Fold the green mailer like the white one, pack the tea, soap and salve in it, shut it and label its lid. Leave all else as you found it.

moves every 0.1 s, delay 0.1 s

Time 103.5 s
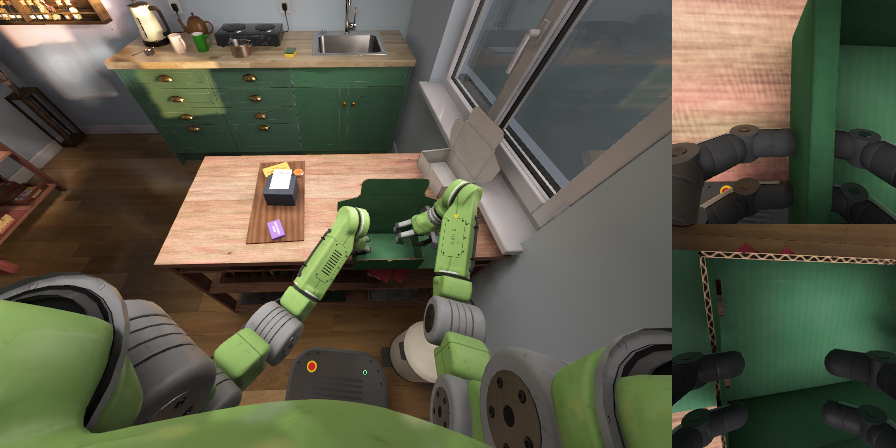C555 R562666350470595507405471492047t518469631i518532630m482532631r482468631e560623273 L513678347505598522600494501005t519521629i518500627m482499627r482521628e467629272

L505499500500501499500m500514488r500487493
L506499500500501499500
hold
hold
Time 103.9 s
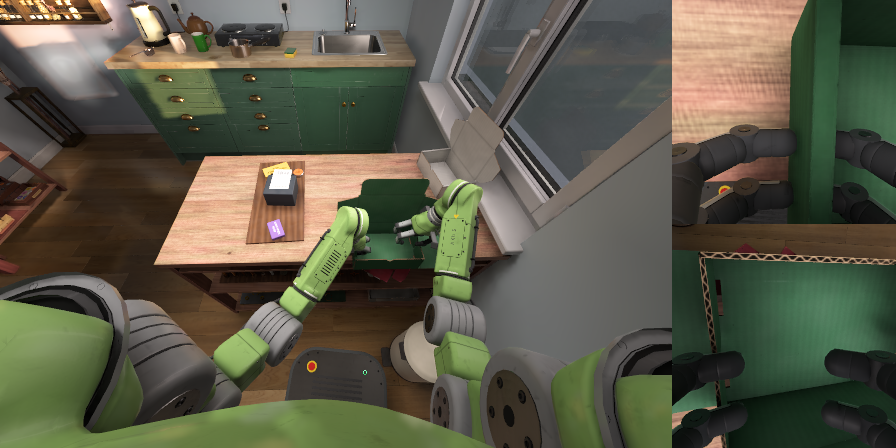C555 R562666350470595507405471492047t518469631i518532630m482532631r482468631e560623273 L514677347506597521600493501005t519521629i518500627m482499627r482521628e467629271

hold
L505501501
L505504501
L506505501
Rt500496502 L506506501m500514489
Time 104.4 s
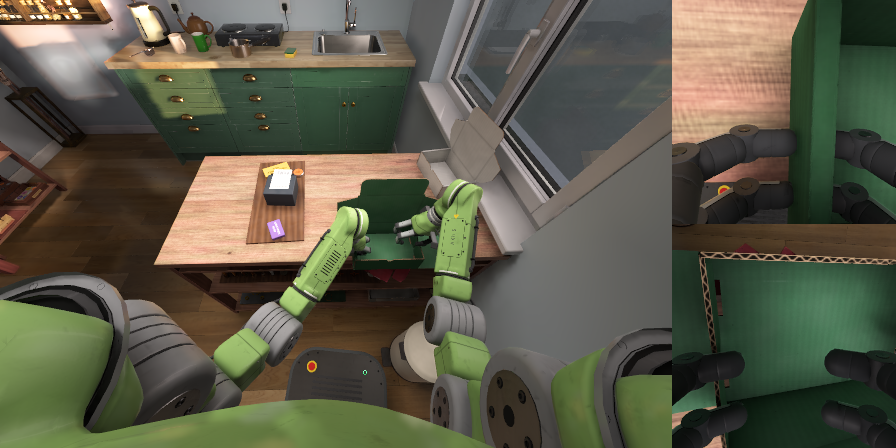C555 R562666350470595507405471492047t518469631i518532630m482532631r482467631e560623274 L514678347506597522600493501005t519521629i518500626m482499627r482521628e467629272

L506506500r500486493
L506506500t500495499i500513492m500510492r500489495
Rr500495504 Lt500498500i500505498m500504498r500496499
Lt500501500i500500501m500500501r500500501
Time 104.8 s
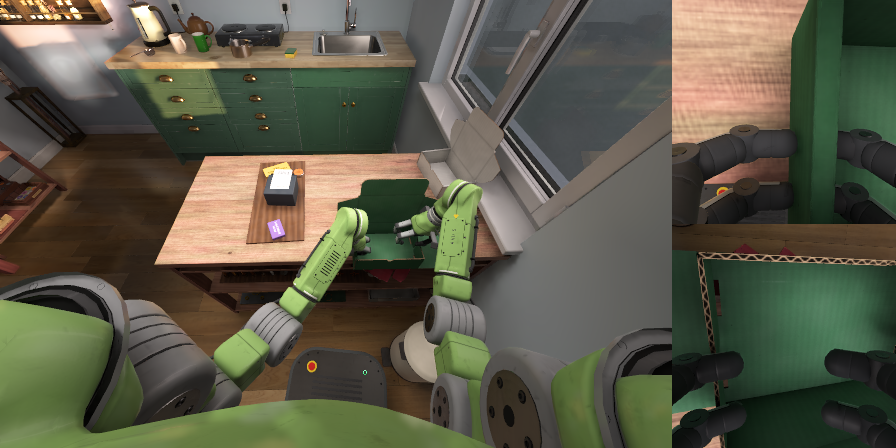C555 R562666350470595507405471492047t518469631i518532630m482532631r482467631e560623274 L514678347507597522600493501006t519521629i518499626m482499626r482521628e467629272

Li500499500m500499500r500501500
Rr500494503 Lt500503500i500499500m500499500r500502500
Lt500503500i500499500m500499500r500503500
Lt500504500i500494501m500494501r500505501
